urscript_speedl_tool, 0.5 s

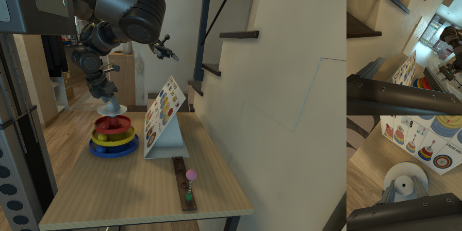R -235 272 696, 24 89 38, 84 0 -54, 43. L -20 97 1057, 44 23 -87, -84 -24 -49, 110. Camera 459, 3 40 92, 100 -6 0

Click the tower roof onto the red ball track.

speedl(in_tool([-0.001, -0.001, 0.002, 0.00, 0.00, 0.00]), a=5) # right
rq_move(179) # right
speedl(in_tool([0.000, 0.000, 0.000, 0.00, 0.00, 0.00]), a=5) # left
rq_move(0) # left
